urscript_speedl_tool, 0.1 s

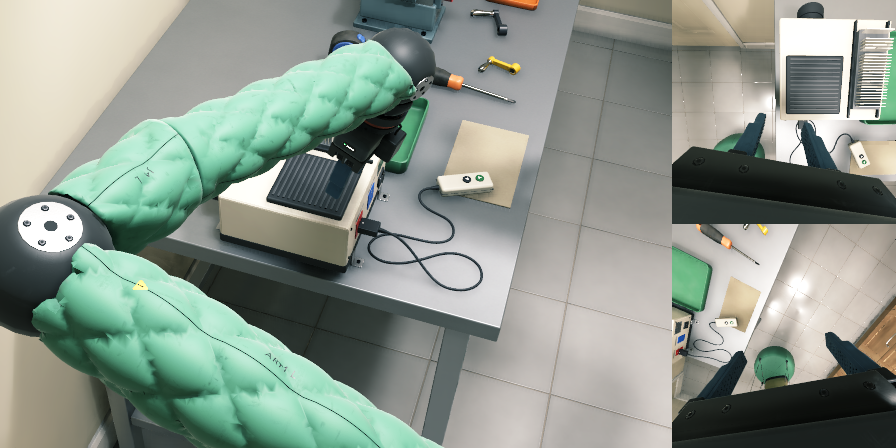R 487 720 1193, 0 100 0, 92 0 38, 110. L 56 862 911, -24 97 10, 50 3 86, 50. Camera 1063, 4 72 69, 100 -5 0

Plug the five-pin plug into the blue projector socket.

speedl(in_tool([-0.004, 0.004, -0.002, 0.00, 0.00, 0.00]), a=5) # right
rq_move(0) # right
speedl(in_tool([-0.176, 0.156, 0.034, 0.18, 0.18, -0.53]), a=5) # left
rq_move(139) # left
